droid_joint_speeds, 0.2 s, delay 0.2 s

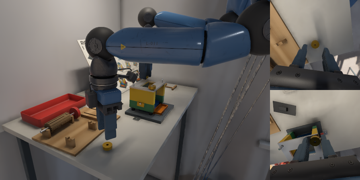R joints -28 6 95 0 -101 -148, 429 -34 133, 0 0 -100, -8 -100 0, 35. L joints 15 -6 95 0 -90 44, 387 297 63, 0 0 -100, -86 52 0, 43. Torso joints 808. Base. Camera 129 626 326, 44 -83 -34, -88 -47 2

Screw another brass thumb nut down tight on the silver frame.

[0.00, 0.00, 0.00, 0.00, 0.00, 0.07, 0.82, 0.00, 0.00, 0.00, 0.00, 0.00, 0.00, 0.55, 0.000, 0.000, 0.000, 0.00]
